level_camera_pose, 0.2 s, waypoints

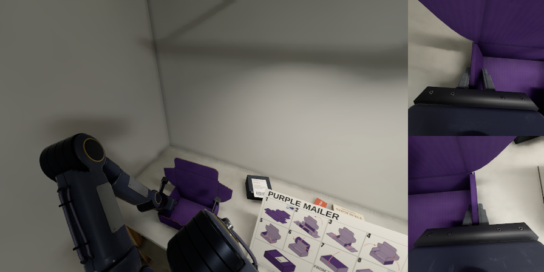R 48 734 370, 20 84 51, 93 0 -37, 9. L -162 718 456, 21 82 53, 93 1 -38, 25. Base. Camera 761, 0 57 82, 100 0 0
R512683343520584551593500463009 L459679364521582553593501462025 B500500500

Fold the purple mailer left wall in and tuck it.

R512684342520583552593500463006 L459681364520583552593501462016
